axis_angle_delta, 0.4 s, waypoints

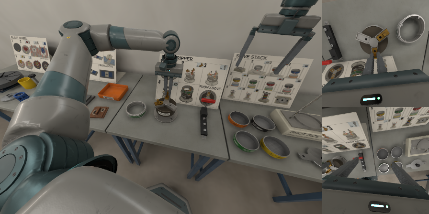R 703 -96 313, 0 0 -100, 0 -100 0, 128. L 570 246 132, 0 0 -100, -29 96 0, 11. Base. Camera 126 41 521, 60 34 -72, 49 -87 0

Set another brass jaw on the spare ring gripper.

right position: 0.0 0.0 0.0; rotation: 0.61 -0.79 -0.03 0.1
left position: 0.0 0.0 -0.7; rotation: -0.60 0.76 0.25 0.2; gripper: 0.0
